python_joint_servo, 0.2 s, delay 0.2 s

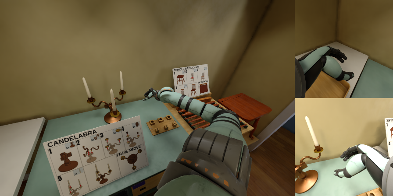R joints -16 67 14 99 51 -41 105, 439 -588 239, 67 31 -67, 42 -91 0, 38, tips 13 13 105, 20 64 106, 6 64 105. L joints 33 69 -26 114 64 -50 108, 541 242 343, 33 -72 -61, -91 -42 1, 41, tips 13 -12 104, 20 -66 105, 5 -66 105. Torso joints 321. Base. Head -54 35. Camera 71 -72 706, 45 -66 -60, -81 -59 4
right.servo_j([-0.286, 1.164, 0.252, 1.725, 0.893, -0.712, 1.838])
right.gripper.move(0.038)
right.move_thumb(0.013, 0.013, 0.105)
right.move_index(0.020, 0.064, 0.106)
right.move_middle(0.006, 0.064, 0.105)
left.servo_j([0.575, 1.208, -0.456, 1.987, 1.120, -0.878, 1.886])
left.gripper.move(0.041)
left.move_thumb(0.013, -0.012, 0.104)
left.move_index(0.020, -0.066, 0.105)
left.move_middle(0.005, -0.066, 0.105)
torso.move(0.321)
base.move(0.000, 0.000, 0.000)
head.move(-0.943, 0.610)

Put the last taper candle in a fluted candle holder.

finish()
